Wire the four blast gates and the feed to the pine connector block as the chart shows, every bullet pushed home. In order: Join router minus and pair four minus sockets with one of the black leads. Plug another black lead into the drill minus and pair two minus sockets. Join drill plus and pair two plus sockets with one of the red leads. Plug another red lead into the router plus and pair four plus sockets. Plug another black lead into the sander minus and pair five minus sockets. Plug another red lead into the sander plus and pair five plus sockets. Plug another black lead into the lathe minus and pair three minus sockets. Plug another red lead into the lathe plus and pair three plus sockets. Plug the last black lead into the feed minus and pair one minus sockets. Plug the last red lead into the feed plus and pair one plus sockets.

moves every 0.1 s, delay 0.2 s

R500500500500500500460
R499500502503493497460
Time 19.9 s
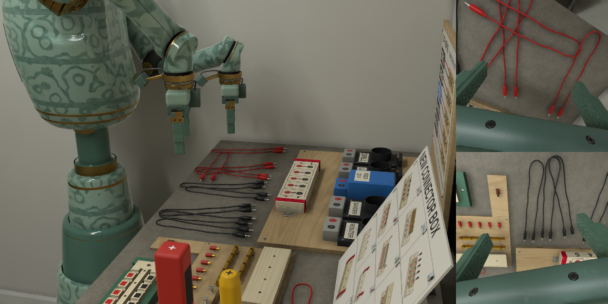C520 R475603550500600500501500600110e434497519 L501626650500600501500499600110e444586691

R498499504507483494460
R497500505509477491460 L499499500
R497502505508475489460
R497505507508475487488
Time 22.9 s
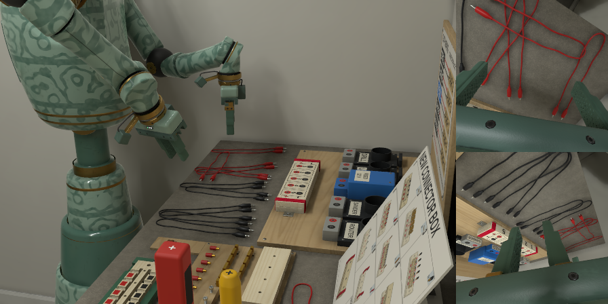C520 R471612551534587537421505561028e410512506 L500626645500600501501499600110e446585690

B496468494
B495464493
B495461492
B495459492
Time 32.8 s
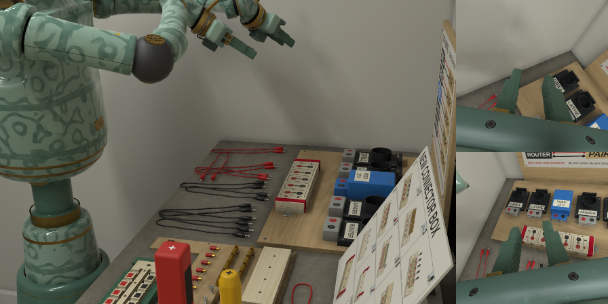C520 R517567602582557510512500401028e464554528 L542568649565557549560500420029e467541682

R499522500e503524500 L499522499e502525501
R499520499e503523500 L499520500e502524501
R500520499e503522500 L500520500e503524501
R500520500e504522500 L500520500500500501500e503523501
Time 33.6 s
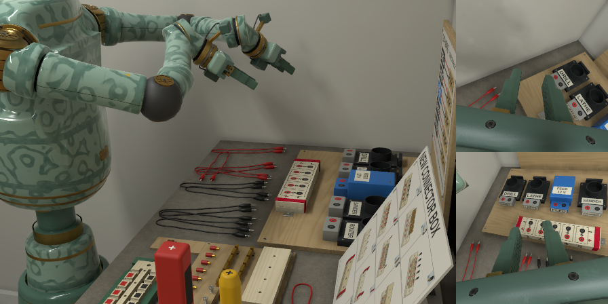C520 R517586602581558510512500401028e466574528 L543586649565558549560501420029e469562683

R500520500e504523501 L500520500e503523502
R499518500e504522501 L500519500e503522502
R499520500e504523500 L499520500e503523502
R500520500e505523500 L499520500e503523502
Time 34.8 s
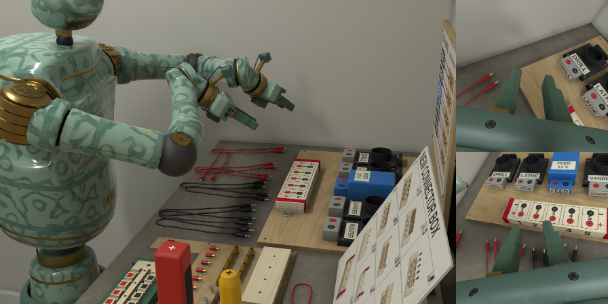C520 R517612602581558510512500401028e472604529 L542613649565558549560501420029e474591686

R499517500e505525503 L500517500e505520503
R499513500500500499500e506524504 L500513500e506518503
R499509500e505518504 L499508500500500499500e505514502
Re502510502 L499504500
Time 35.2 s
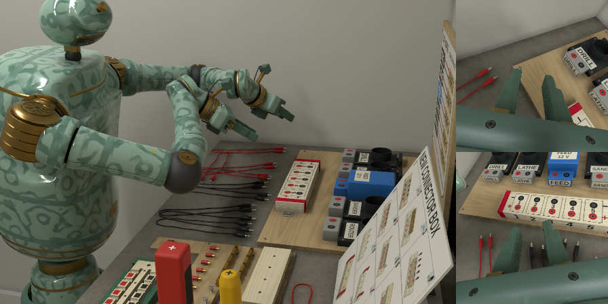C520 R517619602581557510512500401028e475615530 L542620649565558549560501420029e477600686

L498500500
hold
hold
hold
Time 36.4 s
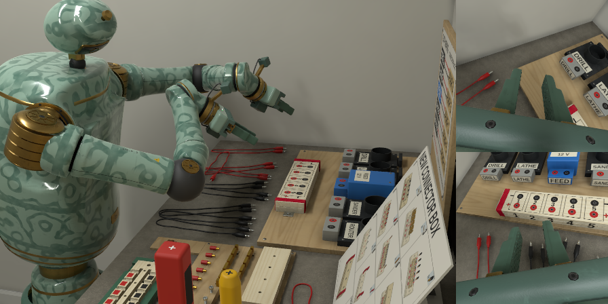C520 R517620602581557510512500401028e475617531 L542614649566557549560500420029e478597687

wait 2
R498499500
hold
R499500499
hold
R500500500
Re504493498
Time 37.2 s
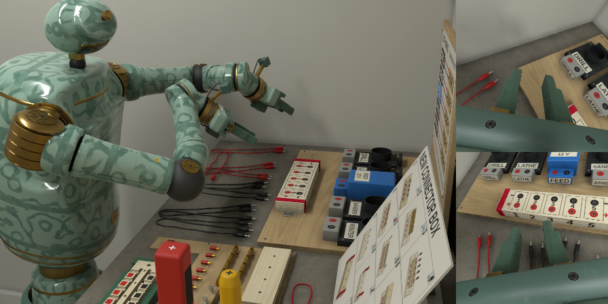C520 R516620602581557510512500401028e475617531 L542614649566557549560500420029e478597687

Re509480493
Re511470491
Re511465491
Re509464492
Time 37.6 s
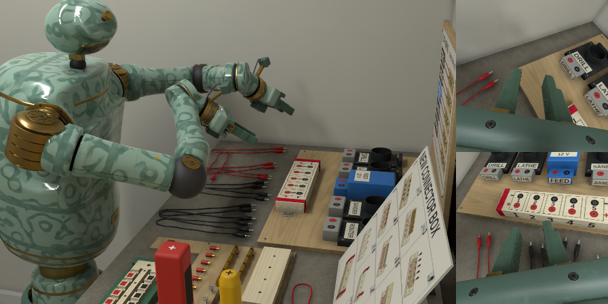C520 R517620602582557510512500401028e478610528 L542614649566557549560500420029e478597687

R500500499e506472495
Re503487497
hold
hold
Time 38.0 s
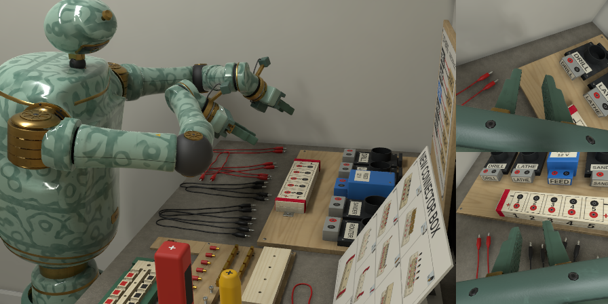C520 R517620602582557510512500401028e481599526 L542614649566557549560500420029e478598687

L499499500
hold
R499512500499500503500 L502500486499506502500
R499531501499500508500 L506500464497516506500
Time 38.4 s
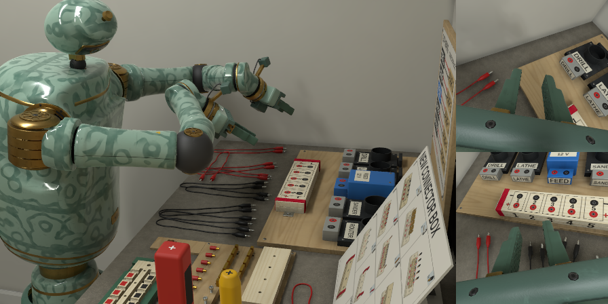C520 R517620602582557510512500401028e481599526 L542614649566557549560500420029e478598687

R499544500498500511500 L508500449496522508500
R499547499498500510500 L508500445497525507500
R499542500499499507500 L507499447497525506500
R499534500 L507499451497523505500
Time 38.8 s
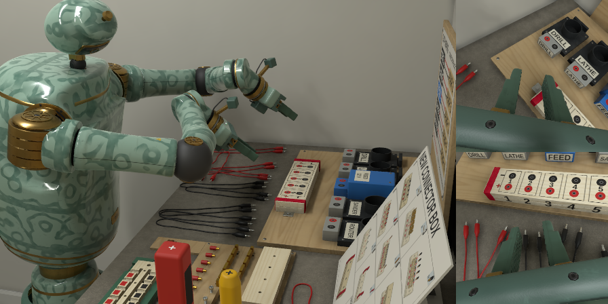C520 R517637602573568508511500401028e480606526 L545614630570566528535502406029e482600680

R499521500 L505499465497517503500
R499509500 L502499484
R499501500
hold
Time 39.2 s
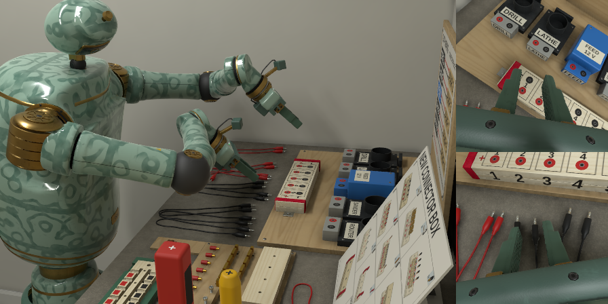C520 R516647602571569509512500401028e478611526 L546614616571570509512500401029e485602674

L499500500
hold
R500501500500502500492
R502507500500508500500
R504512500500512500500
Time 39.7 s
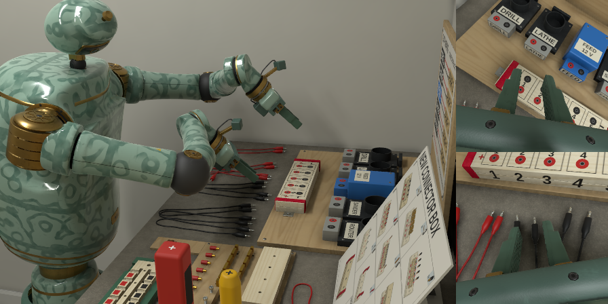C520 R517647602571569508511500401021e478611526 L546614616571570509512500401029e485602675

R503513501500509500500
R502511500
R501509499
R500507500
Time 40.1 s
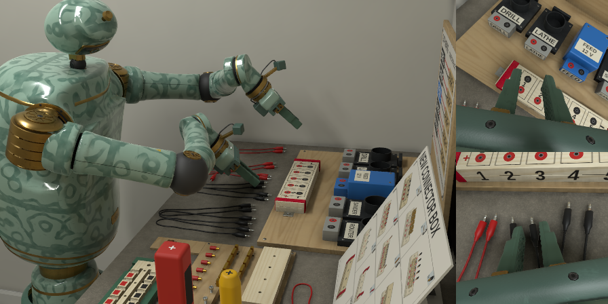C520 R518652602572570499499500400020e477614531 L546614616571570509512500401029e485602675

R499504500
hold
hold
R499501500
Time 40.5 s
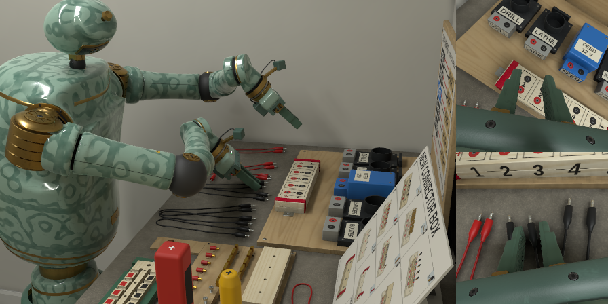C520 R518654602572569500499500400020e477614530 L546614616571570509512500401029e485602675

R499500500500500500480
hold
hold
hold
R499498500
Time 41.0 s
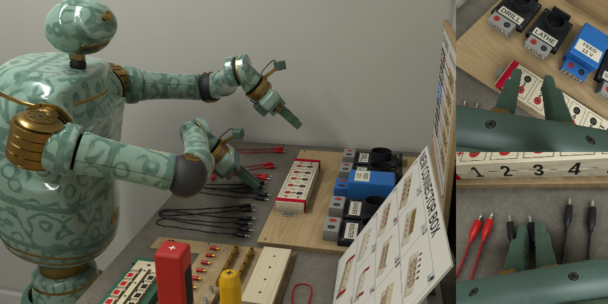C520 R518654602572569500499500400009e477614530 L546614616571570509512500401029e485602675

R499484500
R500467499
R500456496
R499454493501501501500
R499460491509506502500
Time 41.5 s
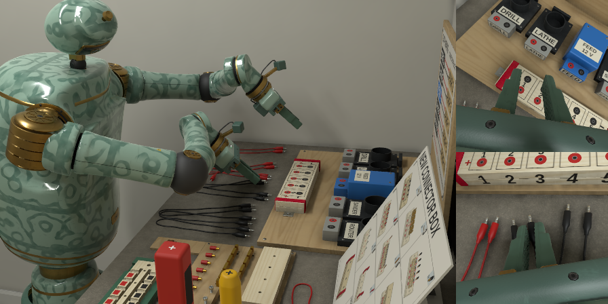C520 R518645602572569500499500400009e478610530 L546614616571570509512500401029e485602675

R500470489517511503500
R500479488523515505500
R499484489525516506500
R498489489525517507500
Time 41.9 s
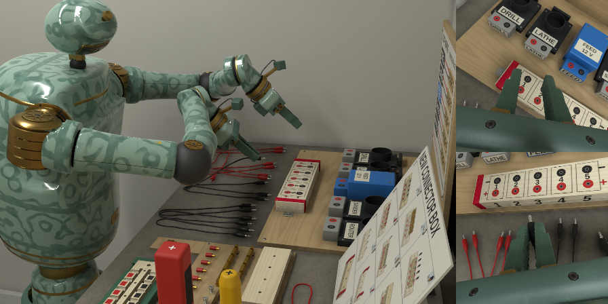C520 R518629598570571505489518402009e480606524 L546614616571570509512500401029e485602675

R499491489525517507500
R499493488525517508500
R499494488525517509500
R499496488524517510500
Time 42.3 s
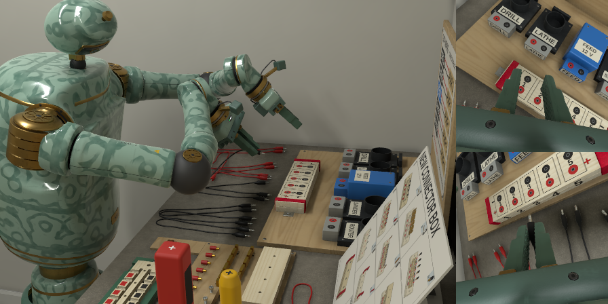C520 R517625593567573515463550422009e479610516 L546614616571570509512500401029e485602675

R499497488524518511500 L498501500
R499499488523517512500e493516485 L491508498500498500500
R499499488523517512500e492517486 L483516496500496500500
R499500488522517513500e492516486 L479522495500495500500
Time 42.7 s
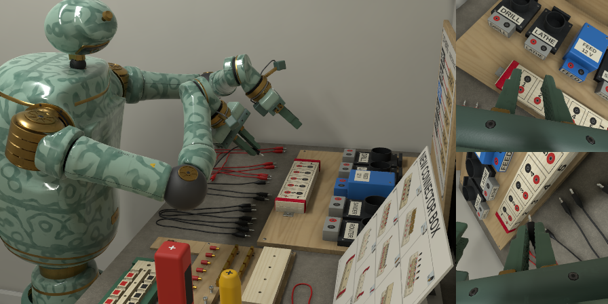C520 R517623588562574526439566457009e476616509 L546615616571570509513500401029e485602675

R499501488522518514500 L476524495500494500500
R499502489522518515500 L476525494500494501500
R499502488521518515500 L476525494500494501500
R498503488520517516500 L476524494501494500500
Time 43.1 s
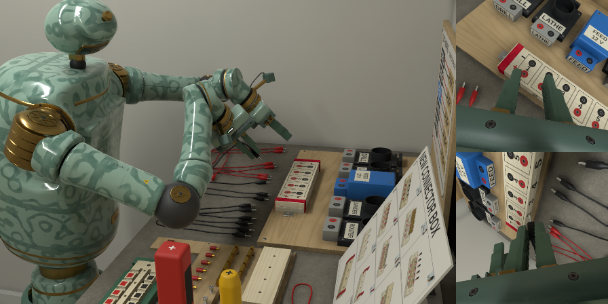C520 R516624583556575536421561498010e472622503 L536624614571569514520499402029e484605674

R498503489520517517500 L475524494501494500500
R499504489520517518500 L475524494500494501500
R499505489519517518500 L476524494500494501500e506493492
R499506489518517518500 L480521496500494500500e508485491
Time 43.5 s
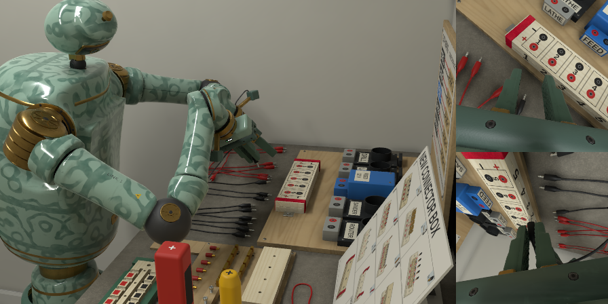C520 R515625578550574546414536536010e468628497 L526635612569569520528500404029e485607671

R499505490516516518500 L483517497500495500500e508484491
R499503494510509512500 L490509498e504490494
R499501498504503504500
hold
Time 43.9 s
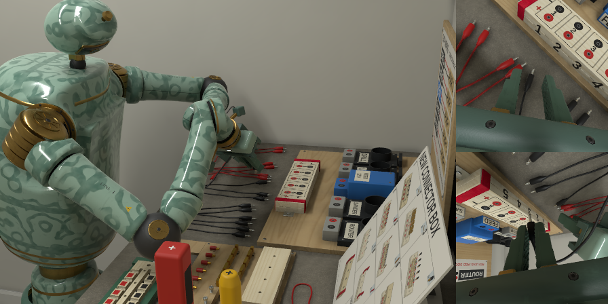C520 R515627573543572554421501561010e463632493 L518643610567569525536500407029e488602668

L499500500
hold
hold
hold
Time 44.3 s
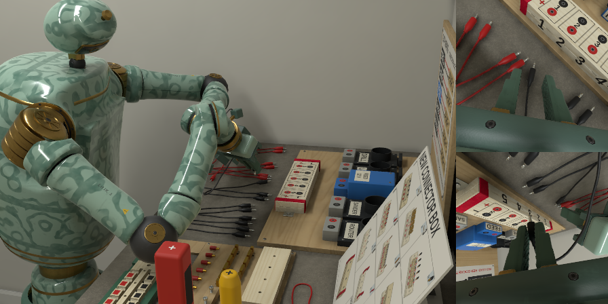C520 R515628573543572555421500562010e463632493 L518643610567570525536500407029e488602668

hold
hold
hold
hold
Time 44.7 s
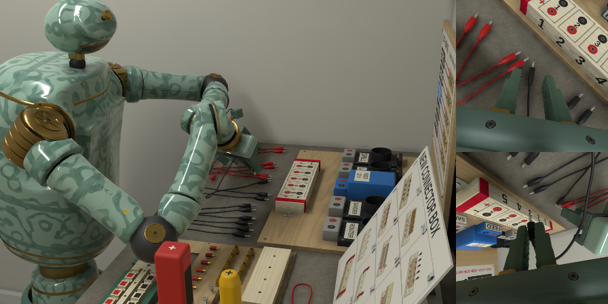C520 R515628573543572555421500562010e463632493 L518643610567570525536500407029e488602668

hold
hold
hold
hold
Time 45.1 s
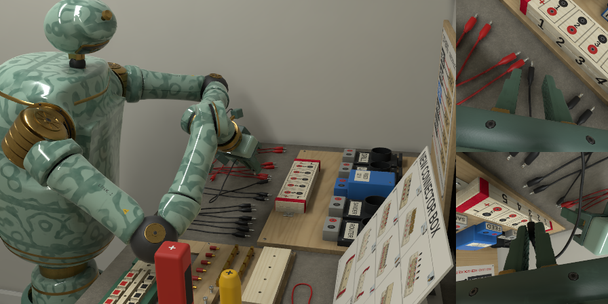C520 R515628573543572555421500561010e463632493 L518643610567570525536500407029e488602668

hold
hold
hold
hold
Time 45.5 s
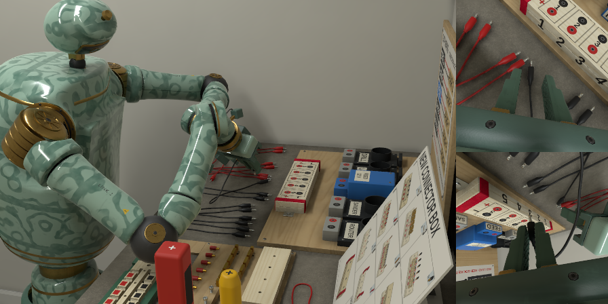C520 R515628573543572555421500561010e463632493 L518643610567570525536500407029e488602668

hold
L509513502500499500492
L517525504
L513524504
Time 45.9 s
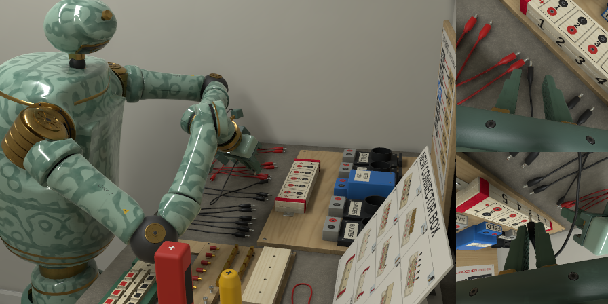C520 R515628573543572555421500561010e463632493 L518644610567570525536500407029e487604668

L505515502
L501509501
L500506500
hold
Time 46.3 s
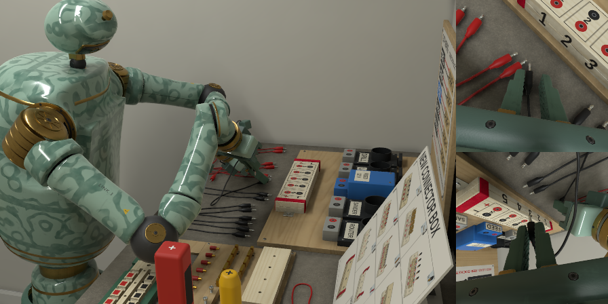C520 R515628573543572555421500561010e463632493 L523653611567570526537500407021e485610669

L499503500
hold
hold
hold
L500502502
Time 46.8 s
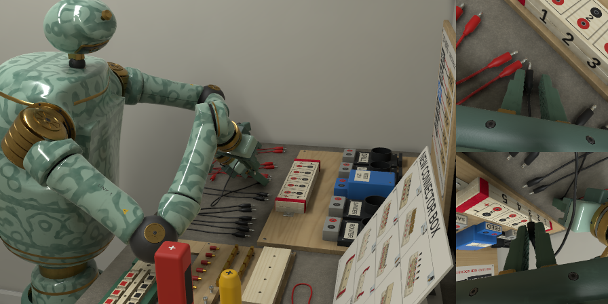C520 R515628573543572555421500561010e463632493 L523653611567569526537500407020e485611669

L500501503500500501480
hold
hold
hold
R501499499500501500500 L499498501
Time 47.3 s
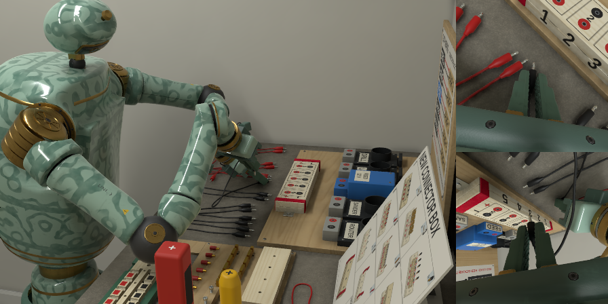C520 R515628573543572555421500562010e463632493 L523653612567569526536500407010e485611670

R508495492500503500500 L499486501
R516491484499506501500e504493495 L500471501498499500500
R519490479499507501500e504492494 L502461498489494498500
R520491479499507500500 L504457495479489496500
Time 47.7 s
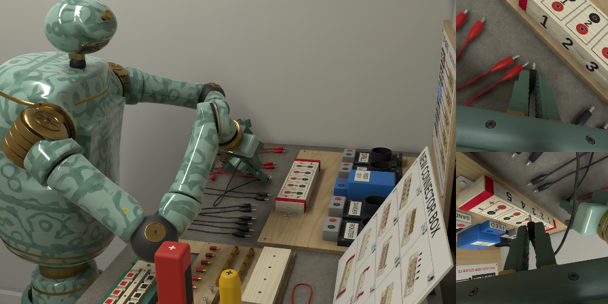C520 R518626570545572553424500565010e464630492 L523647612567570525537499407010e486607670

R520493479499507500500 L506461492474486496500
R520494479500507500500 L509467490472485497500
R521494478500507500500 L511473487472485498500
R521495479500507500500 L512478485473485499500
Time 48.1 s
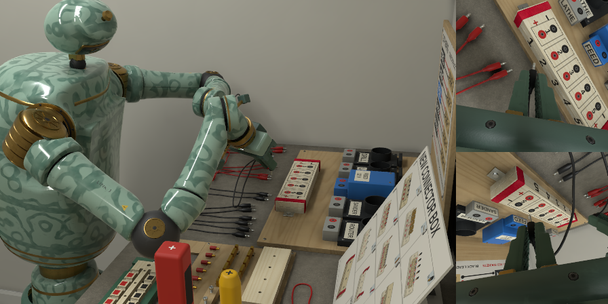C520 R527623560549573547431500572010e465627489 L526631609566574512553466422010e486600674

R520495479499507500500 L513481484472485500500
R520496479499507500500 L513484484472485501500
R521496478500508500500 L514488483472484502500
R521497478500508500500e501498500 L514490482473484504500e502510494
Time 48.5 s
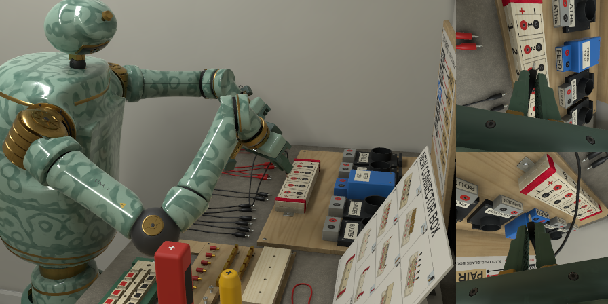C520 R535621551553574541439500579010e465624487 L531623602563577495568442456010e486599674

R521498479500508499500 L514493482474485505500
R521499479500508499500 L514495483473484506500
R520500479500508499500 L513497483474484507500
R520502478500509499500 L513498483474484509500
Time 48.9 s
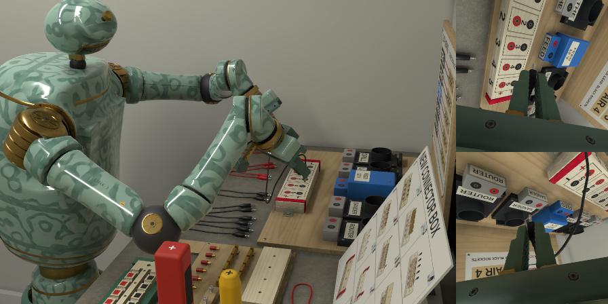C520 R544620541558573535448500585010e466623486 L537620595559578479579439498010e486603671

R520505478500510499500 L513501484474484510500
R519508480500510499500 L512503485474484511500
R514513486500510499500 L510506486476485512500
R509519491501509498500 L509508488476485513500
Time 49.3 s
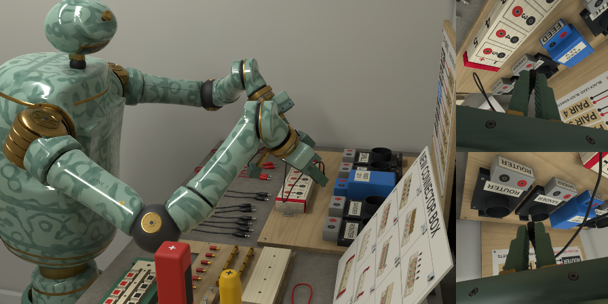C520 R553623530563573526462500593010e466622486 L543621587552576462584464541010e487608668

R504520496501505499500 L506510491476485514500
R500518498500502499500 L504514494478487514500
R499516500 L502521497486492509500
R499515500 L500526499495497503500
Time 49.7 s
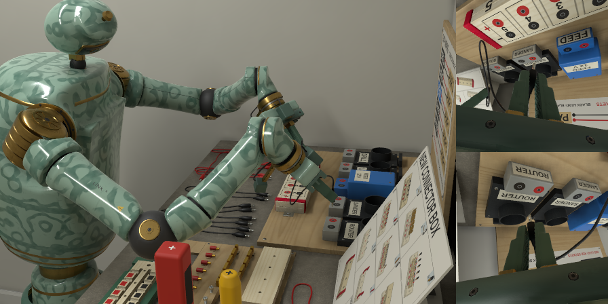C520 R555631529566572522468500595010e463627486 L546625583546573449578495563010e485615667

R499512500 L499526500
R499511500 L499521500
L499512500
R499502500 L499504500
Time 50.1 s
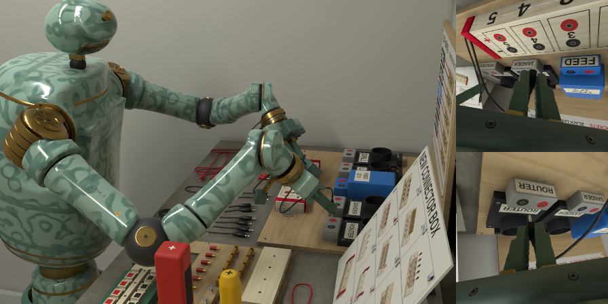C520 R555636529566572522468500595010e461630486 L546636583545572447576500565010e482621667

hold
hold
R499501497 L499501502
R499503495 L499502503
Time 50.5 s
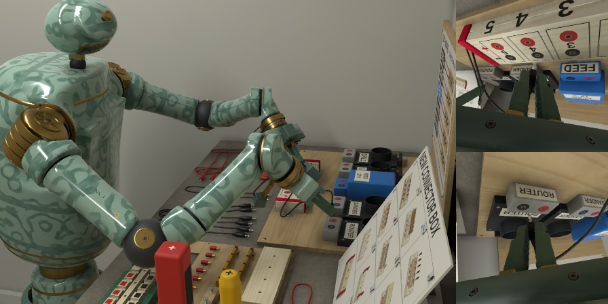C520 R555637529566572522468500595010e461630486 L546637583545572447576500565010e481622667

R499504496 L499503502
R499504498 L500503501
R500504499 L500503500
R500503500 L499503500
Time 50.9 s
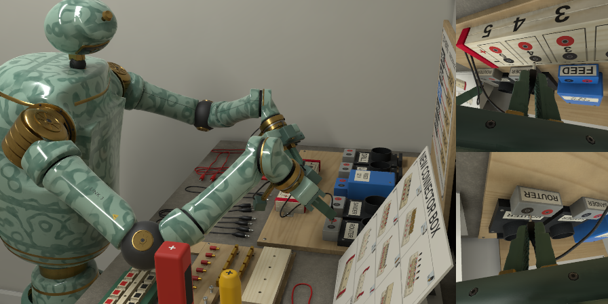C520 R554639527566572522468500595010e460631485 L546638584545572447576500565010e481622668

R499503500 L499504500
R499503500 L499504500
R499504500 L499504500
R500505501 L499505500
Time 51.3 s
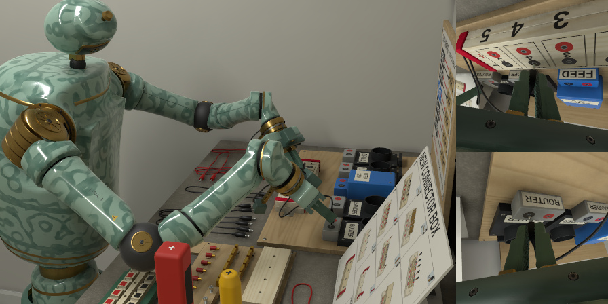C520 R554640527567571522469501595010e459632485 L546640584545572447576500565010e480623668

R500504501500500501500
hold
hold
hold
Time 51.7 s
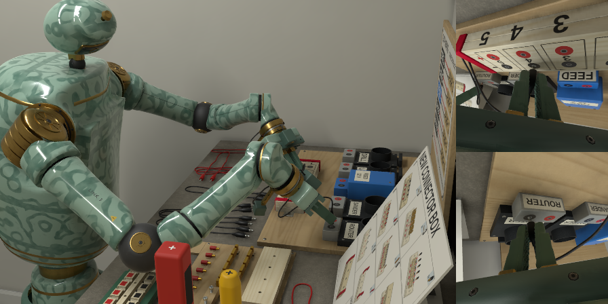C520 R554641527566572522469500595010e459632486 L546641584546571447576500565010e480624668

hold
R500507501500500501500 L500507500501500502500
R500511501500500502500 L500511499
R500514501499499503500 L500514499502500502500
R500516501499499504500 L500516499503500503500
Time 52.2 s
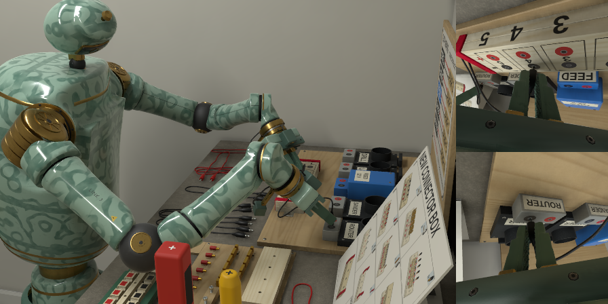C520 R554642527567571521469500595010e459632486 L546641584545572447576500565010e480624668

R500514501
R500511501
R500505501500500502500 L500504500501501502500
R500499501500500501500 L500498500500501501500
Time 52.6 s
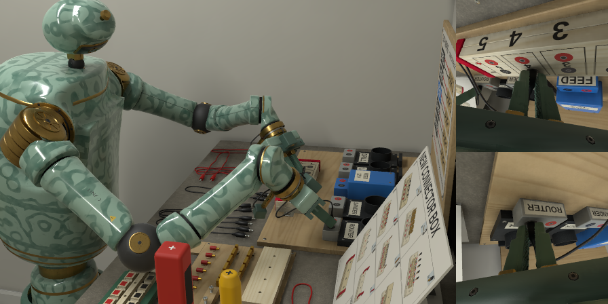C520 R554643527566572522469501595010e459632486 L546642584546572448576499565010e480624667

R500497501 L499497500499500500500
R500497501500500500500
hold
hold
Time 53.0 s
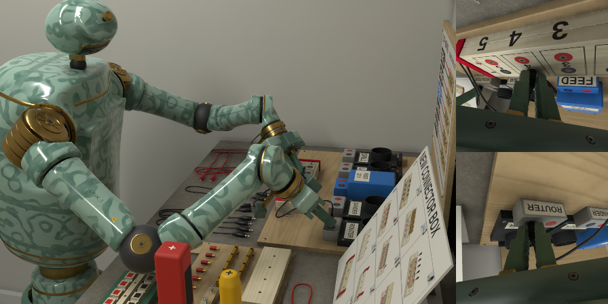C520 R554643527565573521469500595010e459632486 L546642584545572447576500565010e480625668

R499498501501500499510 L499498500500500500510
R499499501501500499506 L499498500500500500507
L499501500
R499499499 L499499501
